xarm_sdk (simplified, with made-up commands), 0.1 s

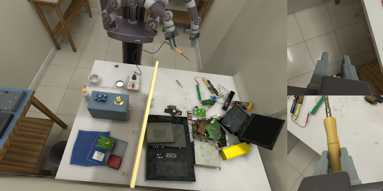R 328 375 309, 41 42 -81, 71 -70 0, 23. L 102 605 181, 16 28 -95, 87 -49 0, 26. Base. Camera 1249 139 1058, -51 4 -86, -8 99 9
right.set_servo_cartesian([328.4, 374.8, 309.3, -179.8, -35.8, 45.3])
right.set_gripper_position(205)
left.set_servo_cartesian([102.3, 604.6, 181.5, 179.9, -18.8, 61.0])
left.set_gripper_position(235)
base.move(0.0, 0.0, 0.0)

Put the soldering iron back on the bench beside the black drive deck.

right.set_servo_cartesian([328.9, 374.4, 309.7, -179.8, -35.9, 45.3])
right.set_gripper_position(1)
left.set_servo_cartesian([102.8, 604.2, 181.7, 179.9, -18.8, 61.0])
base.move(0.0, 35.0, -0.1)
